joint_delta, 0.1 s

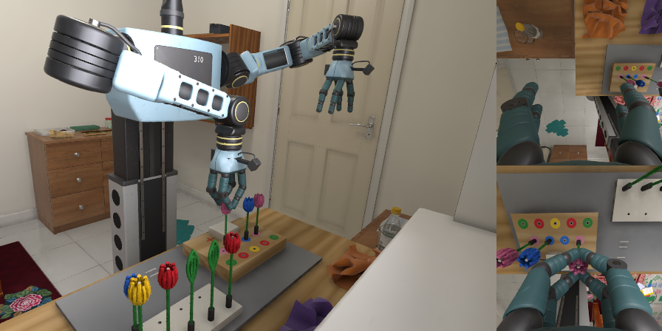R joints 89 30 -107 119 -99 75 0, 353 -56 179, 0 0 -100, 1 -100 0, 0, tips 19 -6 130, 19 5 131, -19 4 131, -19 -6 131. L joints 134 67 -118 108 -71 98 -52, 428 315 405, 0 0 -100, 0 -100 0, 112, tips 19 66 131, 19 -66 131, -19 -66 131, -19 66 131. Torso joints 787. Base. Camera 825 -554 465, -61 74 -27, 76 65 7

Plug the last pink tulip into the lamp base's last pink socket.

R498501498500496497500500t500513493i500478487m500477486r500523487 B500500500
